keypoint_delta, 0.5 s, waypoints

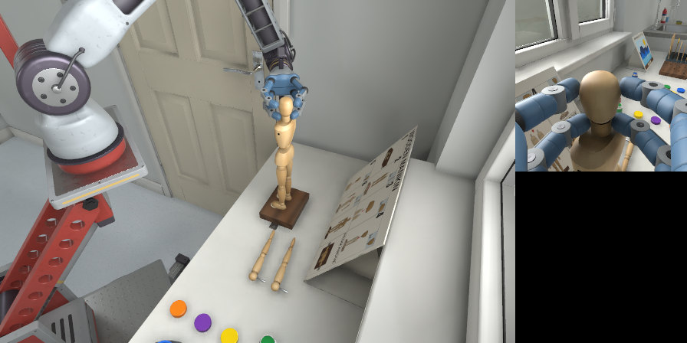R 40 411 670, 2 13 -99, -100 -2 -2, 32, tips 18 -25 146, 18 23 146, -18 16 146, -18 -18 146. Base. Camera 774, -4 67 74, 100 7 0

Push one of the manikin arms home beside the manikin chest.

R499491518513499500487499499t500493500i500507501m500514500r500487500 B500500500
